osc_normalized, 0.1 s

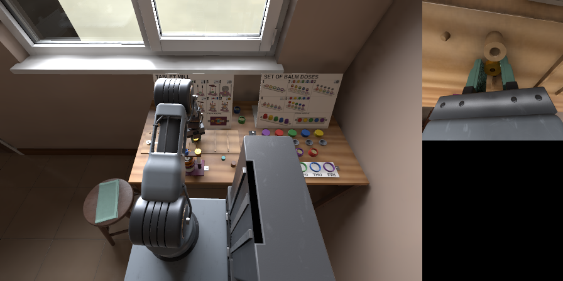R 39 -489 754, 0 0 -100, -95 -32 0, 27. Base. Head -89 54. Camera -59 94 1547, 1 -58 -81, -100 -2 0

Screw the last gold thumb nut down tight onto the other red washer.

[0.000, 0.003, 0.036, 0.002, 0.000, 0.007, 0.64, 0.000, 0.000, 0.000, 0.000, 0.000]
